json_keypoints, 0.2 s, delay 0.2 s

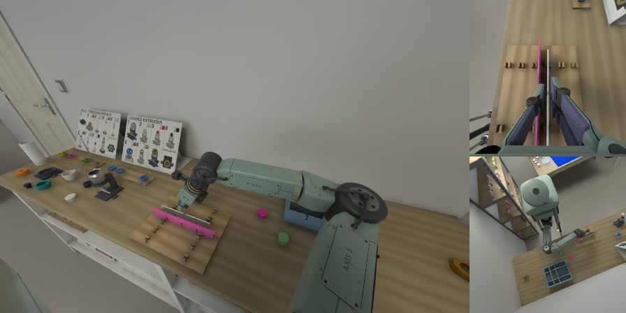R 500 402 905, -6 53 -84, 99 11 0, 10. Base. Camera 235 42 1369, 75 40 -53, 47 -88 0
{"arm": {"points": [506.8, 338.0, 1006.5, 485.0, 400.4, 905.2, 514.8, 403.6, 905.2]}, "base": [0.0, 0.0, 0.000]}

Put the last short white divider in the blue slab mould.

{"arm": {"points": [507.1, 337.9, 983.1, 485.7, 399.5, 881.3, 515.5, 402.7, 881.3]}, "base": [-0.1, 0.1, 0.000]}
